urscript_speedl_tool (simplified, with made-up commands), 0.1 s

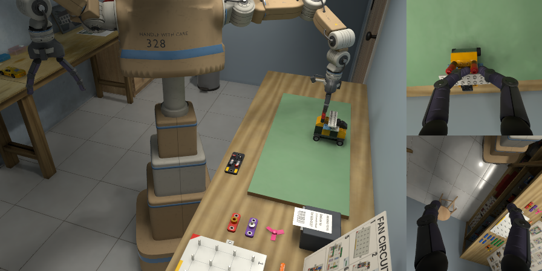R -433 457 909, 0 100 0, 99 0 16, 126, tips 0 -74 146, 0 74 147. L 528 741 1283, -1 100 2, 36 -1 93, 14, tips 0 16 146, 0 -15 146. Base. Camera 892, 0 57 82, 100 0 0

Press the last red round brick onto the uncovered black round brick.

right: speedl(in_tool([0.000, 0.000, 0.000, 0.00, 0.00, 0.00]), a=5)
right: rq_move(0)
right: set_thumb([0.000, 0.000, 0.000])
right: set_index([0.000, 0.000, 0.000])
left: speedl(in_tool([0.000, 0.000, 0.000, 0.00, 0.00, 0.00]), a=5)
left: rq_move(213)
left: set_thumb([0.000, 0.000, 0.000])
left: set_index([0.000, 0.000, 0.000])
set_base([0.000, 0.000, 0.00])
